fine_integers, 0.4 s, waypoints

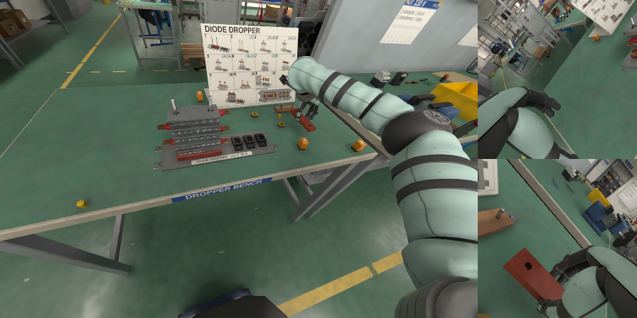R 652 -447 55, 0 0 -100, 6 -100 0, 27, tips 13 19 104, 21 58 105, 5 59 105. L 469 371 321, 0 0 -100, -98 21 0, 72, tips 12 3 105, 21 -82 105, 5 -82 105. Base. Camera 235 -27 397, 60 -26 -76, -29 -95 9
65170,-44734,5463,-31385,-958,-68,2661,1278,1934,10423,2057,5839,10518,499,5873,10499,46911,37084,32074,19771,-24404,36,7249,1246,305,10450,2053,-8207,10542,502,-8201,10547,0,0,0

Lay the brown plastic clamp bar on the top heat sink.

63979,-31849,14476,-30325,-8411,-35,1219,1464,3891,9840,1918,4743,10239,458,4896,10185,46897,37116,32064,19771,-24405,42,7240,1244,349,10449,2048,-8292,10537,545,-8215,10542,-14,3,0
